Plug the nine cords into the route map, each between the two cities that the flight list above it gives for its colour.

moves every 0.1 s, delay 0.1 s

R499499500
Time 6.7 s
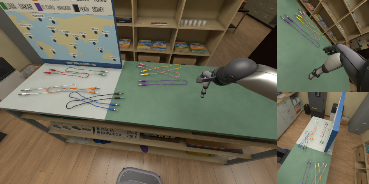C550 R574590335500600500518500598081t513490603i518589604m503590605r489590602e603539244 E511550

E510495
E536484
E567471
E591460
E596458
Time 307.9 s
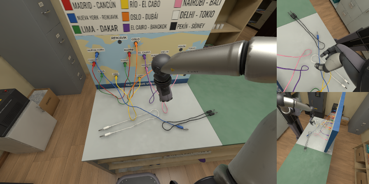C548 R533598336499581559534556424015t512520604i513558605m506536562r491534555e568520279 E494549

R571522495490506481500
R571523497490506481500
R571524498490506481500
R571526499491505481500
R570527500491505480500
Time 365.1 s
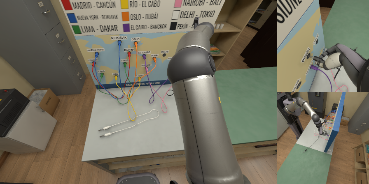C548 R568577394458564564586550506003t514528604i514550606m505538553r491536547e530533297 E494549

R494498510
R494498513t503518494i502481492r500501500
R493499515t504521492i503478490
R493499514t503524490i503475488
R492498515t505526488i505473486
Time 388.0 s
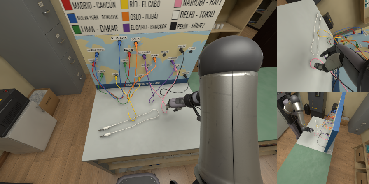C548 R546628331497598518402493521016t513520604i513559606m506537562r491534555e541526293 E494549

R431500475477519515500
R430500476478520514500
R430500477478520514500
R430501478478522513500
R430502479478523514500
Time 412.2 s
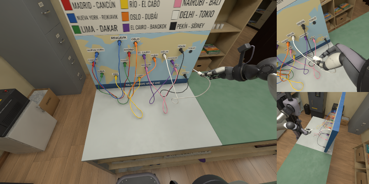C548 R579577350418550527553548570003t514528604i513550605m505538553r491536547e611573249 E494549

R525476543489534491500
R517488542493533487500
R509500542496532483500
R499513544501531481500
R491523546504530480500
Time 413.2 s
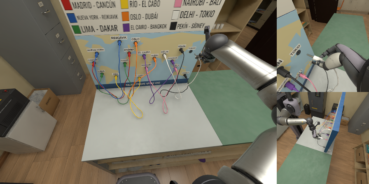C548 R586579385474569567596528509003t514528604i513550605m505538553r491536547e596554280 E494549

hold
hold
hold
hold
Rt500514495
R498499500
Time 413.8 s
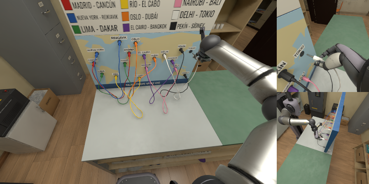C548 R585581389475569568596526509003t514528604i513550605m505538553r491536547e592553285 E494549

R498499502499499500500
R497499505499497500500
R497499507499497500500
R497499508499497500500
R497499508
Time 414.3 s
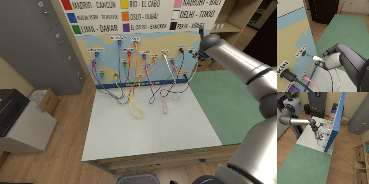C548 R585581391474569567596526511003t513528604i513550605m505538553r491536547e591553286 E494549

R498499507
R498498506
R498498505
R498498504
R499499504
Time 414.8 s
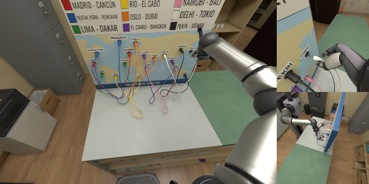C548 R584581394473570566596526512003t513528604i513550605m505538553r491536547e589553288 E494549

hold
hold
hold
hold
R498499501t502517494i503484494
R498499503t503526488i505476488
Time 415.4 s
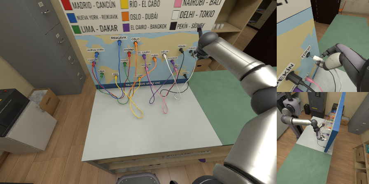C548 R584581395473570566596526512003t513528604i513550605m505538553r491536547e588553289 E494549

Rt503528486i505473486
R499498502t503528486i505472485
R498499504
R497499508
R494500512
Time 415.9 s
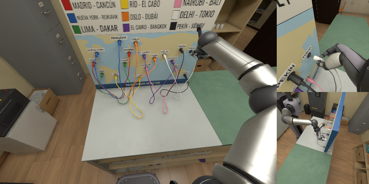C548 R584581396473570566596526512002t513530604i513550605m505538553r491536547e587552290 E494549

R493500515
R492501516
R492501516
R491502517
R490502518
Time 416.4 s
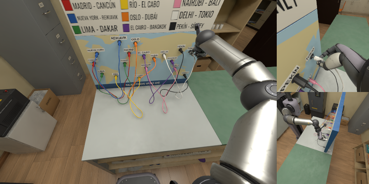C548 R583580400473570566596526511002t512530603i513551605m505538553r491536547e582553295 E494549

R490503517
hold
R491503510
hold
hold
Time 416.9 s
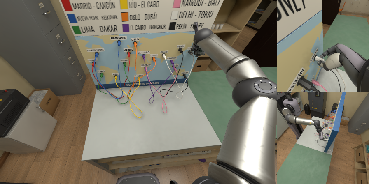C548 R582580403474570566596526511001t509531603i513551605m505538553r491536547e578553298 E494549

R494502503
R496501499
R498500497500499500500
R499499495t504520491i504477490
Rt500507498i501492498
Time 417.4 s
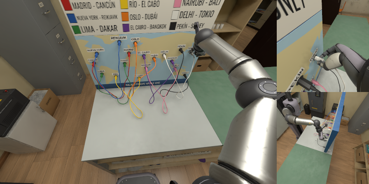C548 R583580402473570566596526511001t511531603i513551605m505538553r491536547e580552295 E494549

Rt499499500i499501500
Rt499498500i499502500
Rt499497500i499502500
Rt499496500i500503500
Ri500502499
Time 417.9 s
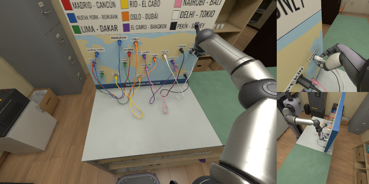C548 R583580401473570566596526511005t510529603i513555606m505538553r491536547e582552294 E494549

hold
Rt501497500i500500499m500499503r500499502
Rt502497501i500500501m500500505r500499504
Rt502497501i500500501m500500505r500499504
Rm500500502r500499505
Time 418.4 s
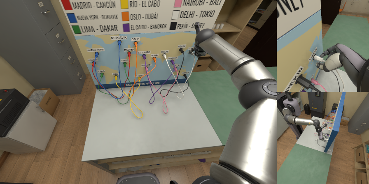C548 R583580401473570566596526511011t511523604i513557605m505537556r491535550e582552294 E494549

Rm500500502r500499504
Rt501499500m500500502r500499504
hold
R499498498t501496500i500503500m500500502
R500495494t501488500i500512500m500500502
R502490489t500486500i500514500
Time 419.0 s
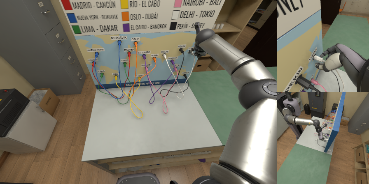C548 R583580401473570566596526511014t512521604i513558606m505537560r491534555e582552294 E494549

R505484479m500500501e518498485
R508480467m500499501
R510481452
R510485438m500500501
R509493428t500499500
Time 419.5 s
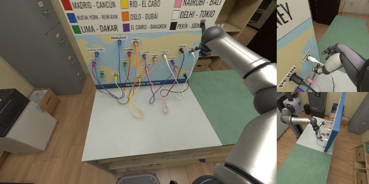C548 R586575392473570566596526511034t512507604i513571606m505536562r491534555e590551287 E494549

R508500424
R506506422
R505510423
R504512423
R504514425
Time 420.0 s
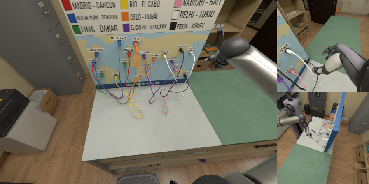C548 R589575364473570567596526511035t512506604i513571606m505537562r491534555e606559265 E494549

R503515431
R502514439
R501512451e502535464
R500509463
R500507477
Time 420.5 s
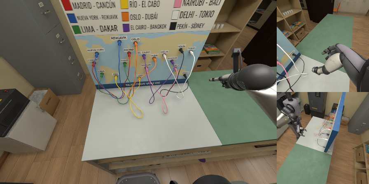C548 R591580338473569567596526512035t512506604i513571606m505537562r491534555e611578246 E494549

hold
hold
hold
hold
hold
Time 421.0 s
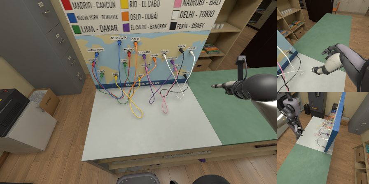C548 R591582332473570566596526511035t512506604i513571606m505537562r491534555e611581241 E494549

hold
hold
R499499501
hold
hold
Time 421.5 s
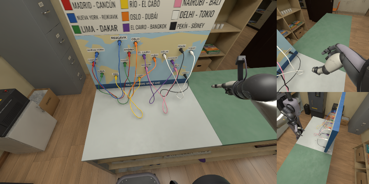C548 R591582332473570566596526511035t512506604i513571606m505537562r491534555e611581242 E494549

hold
hold
hold
hold
hold
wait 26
done
